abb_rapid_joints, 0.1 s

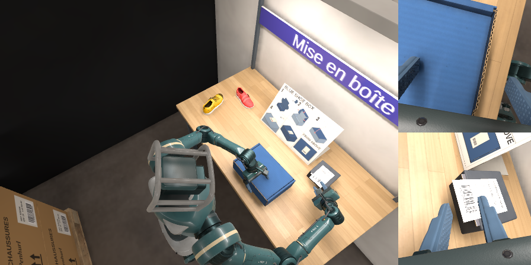R joints 47 33 -32 62 -93 60 -107, 655 -224 128, 48 66 -58, 77 0 64, 34. L joints 53 21 -66 106 -118 78 -13, 407 -48 119, 8 -47 -88, -100 -8 -5, 110. Torso joints 422. Base. Camera 27 -309 1352, 19 49 -85, 86 -50 -10
T_ROB_R: MoveAbsJ [47.1,32.8,-31.8,62.2,-93.0,59.9,-106.9], vmax, fine, tool0;
T_ROB_R: g_MoveTo 33.8;
T_ROB_L: MoveAbsJ [52.9,21.1,-65.6,106.4,-117.9,78.1,-13.1], vmax, fine, tool0;
T_ROB_L: g_MoveTo 110.0;
Set_torso [422.2];
Set_base [0.0,0.0,0.0];

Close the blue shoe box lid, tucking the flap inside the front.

T_ROB_R: MoveAbsJ [47.9,30.4,-32.3,58.1,-93.4,57.6,-116.1], vmax, fine, tool0;
T_ROB_L: MoveAbsJ [52.5,20.7,-65.9,105.1,-116.5,78.4,-13.5], vmax, fine, tool0;
T_ROB_L: g_MoveTo 109.6;
Set_base [-0.1,0.0,0.0];
